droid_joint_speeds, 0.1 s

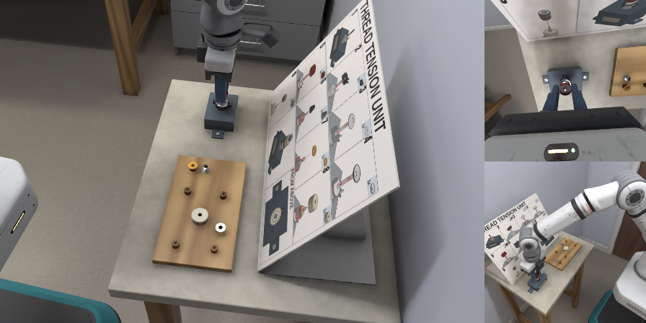R joints -46 35 88 0 56 40, 473 424 73, 0 1 -100, 10 -99 -1, 24. Torso joints 453. Camera 630 -259 718, -10 62 -78, 98 21 5

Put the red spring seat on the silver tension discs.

[0.00, 0.01, 0.00, 0.00, -0.02, 0.00, 1.00, 0.000]
